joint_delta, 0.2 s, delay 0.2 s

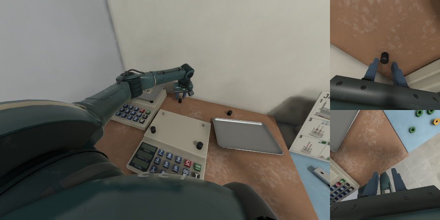R joints 94 71 -75 134 -76 102 76, 312 -260 213, 1 0 -100, -20 -98 0, 34. L joints 76 27 -79 51 65 -80 68, 646 281 43, 18 16 -97, -67 74 0, 34. Torso joints 384. Base. Camera 98 45 496, 60 39 -70, 55 -84 0

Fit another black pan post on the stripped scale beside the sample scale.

L483490498484489522502500 B500500500
